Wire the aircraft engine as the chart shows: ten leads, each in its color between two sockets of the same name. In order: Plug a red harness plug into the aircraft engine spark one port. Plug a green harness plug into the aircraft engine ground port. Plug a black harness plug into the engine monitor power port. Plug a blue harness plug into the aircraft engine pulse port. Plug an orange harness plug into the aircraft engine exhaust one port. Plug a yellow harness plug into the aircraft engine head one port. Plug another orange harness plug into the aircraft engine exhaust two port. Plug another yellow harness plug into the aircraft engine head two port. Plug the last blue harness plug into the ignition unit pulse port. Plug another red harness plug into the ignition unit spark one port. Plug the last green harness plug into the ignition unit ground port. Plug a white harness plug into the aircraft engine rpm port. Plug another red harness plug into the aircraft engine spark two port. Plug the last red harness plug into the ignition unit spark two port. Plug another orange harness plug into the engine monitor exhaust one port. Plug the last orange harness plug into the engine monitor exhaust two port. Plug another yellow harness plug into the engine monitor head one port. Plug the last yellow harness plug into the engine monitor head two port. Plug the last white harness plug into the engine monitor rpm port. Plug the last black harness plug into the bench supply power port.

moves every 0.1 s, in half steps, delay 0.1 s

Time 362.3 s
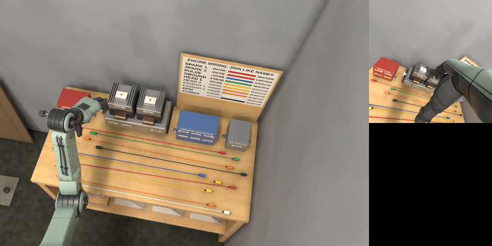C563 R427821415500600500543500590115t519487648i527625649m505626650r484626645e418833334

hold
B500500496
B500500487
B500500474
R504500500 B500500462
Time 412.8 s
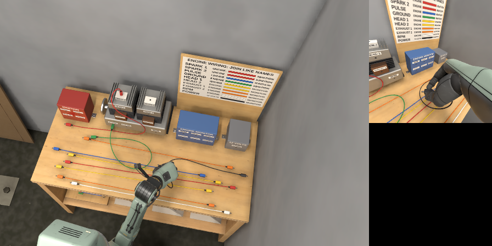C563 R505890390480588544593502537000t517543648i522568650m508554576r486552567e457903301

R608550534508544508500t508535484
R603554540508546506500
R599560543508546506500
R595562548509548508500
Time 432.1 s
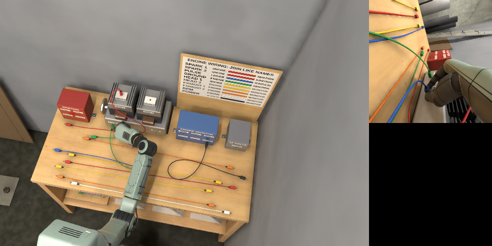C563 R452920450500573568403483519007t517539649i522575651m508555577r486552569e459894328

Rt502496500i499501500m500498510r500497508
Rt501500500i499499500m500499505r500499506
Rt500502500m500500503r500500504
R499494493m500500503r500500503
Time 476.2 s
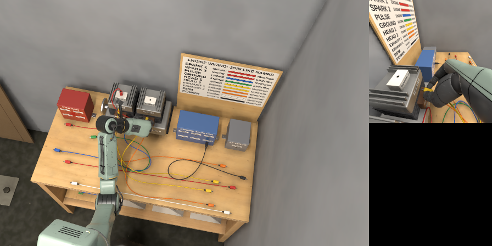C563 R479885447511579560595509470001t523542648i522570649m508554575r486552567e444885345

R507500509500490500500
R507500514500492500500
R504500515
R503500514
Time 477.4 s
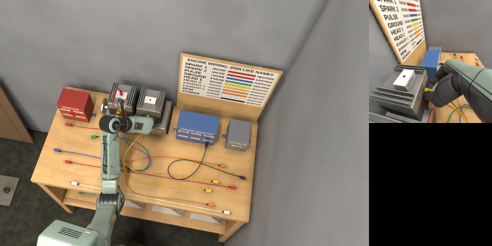C563 R480885451509578562596509475000t520544647i522570649m508554575r486552567e445884346

R504504517503498499500t505530487
R502504520
R500504520
hold
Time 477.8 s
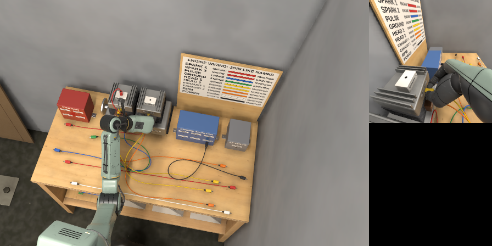C563 R481885452509577563597509476000t518545647i522571649m508554575r486552567e446884347

hold
R499506506
R498506499t506530487
R498504499
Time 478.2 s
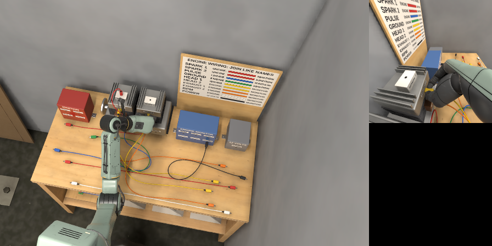C563 R481885452509577563597509476000t519544647i522570649m508554575r486552567e446884346

R497504501
hold
hold
Rt501516495i502483494
Rt499500500i500499500
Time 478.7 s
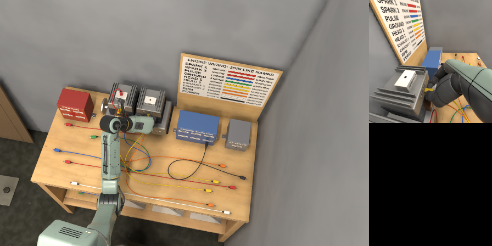C563 R481885452509577563597509476000t519544647i522570649m508554575r486552567e446884346

Rt500499500i500501500
hold
Rt500500499i500500499
Rt500499500i500500499
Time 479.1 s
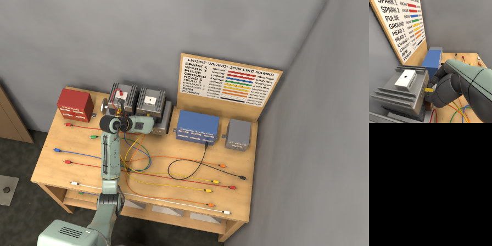C563 R480885452509577563597509476002t519542647i522573650m508554575r486552567e445884346

Rt500498500i500501500
hold
R498492490i500501500
R496478474
R488464453500498500500
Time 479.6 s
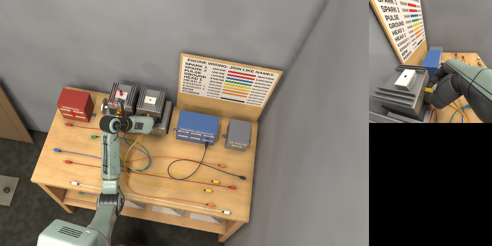C563 R480884450508577563597509476005t519540647i522574649m508554575r486552567e445885345

R477454431500494500500t501498500m500499503r500499503
R459456419500486500500t500497501i499500501m500498508r500497507
R434470415498474499500t500497501i499501501m500498509r500497508
R419480415498466499500t500498501m499500505r500499507
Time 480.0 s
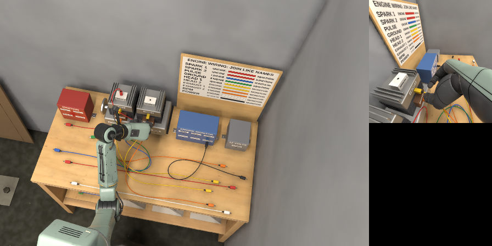C563 R472875435503577564598509485007t519538648i521575650m509552581r486549572e443891336

R413486419498464499500m499501504r500500505
R410490422498462499500m500500503
R406494425500458500500m500500503r500500502
R402498429500456500500m500500503
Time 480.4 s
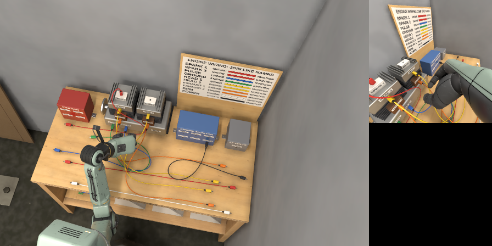C563 R452872417486577562599507513008t519537648i521576650m508552587r486549579e439898321

R399504437498454499500
R395512450498450499500
R391522466500446500500m500500501
R391536485500446500500
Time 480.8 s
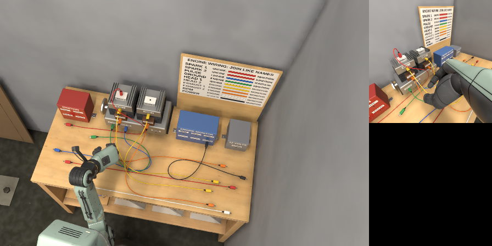C563 R429873404466578553588506547008t519537648i521575650m508553589r486549579e438902309

R393550506500444500500
R396562523500446500500
R401570531500448500500
R408574536502450501500
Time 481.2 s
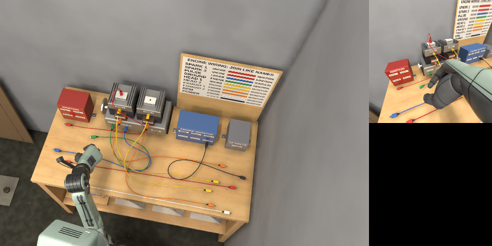C563 R405885405449579536563505578008t519537648i521575650m508552590r486549579e439903302

R413578541502452501500
R417582545502454501500
R420584548502456501500
R429582543501462503500
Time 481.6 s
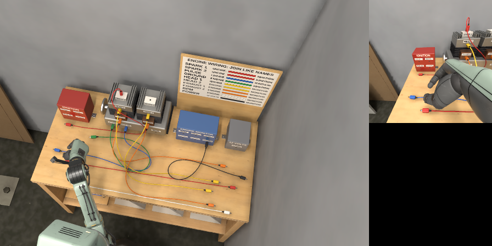C563 R385903413441579515530505595008t519537648i521575650m508552590r486549579e438902306

R446580535501472503500
R466570524502482501500
R484554511
R494534504502498501500
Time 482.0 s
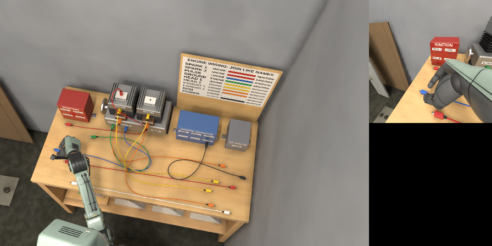C563 R374919419439579503511505599008t519537648i521575650m508553590r486549579e437901309

hold
R500504500
hold
hold
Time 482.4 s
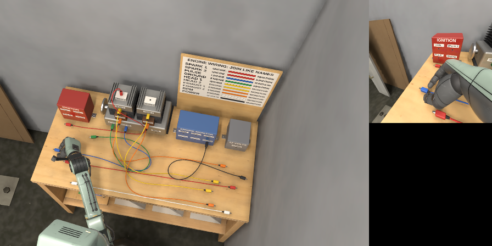C563 R374922419439579503511504599008t519537648i521575650m508552590r486549579e437901309

R487506510500510500500
R475516517500518500500
R474524519500518500500
R480528515500514500500
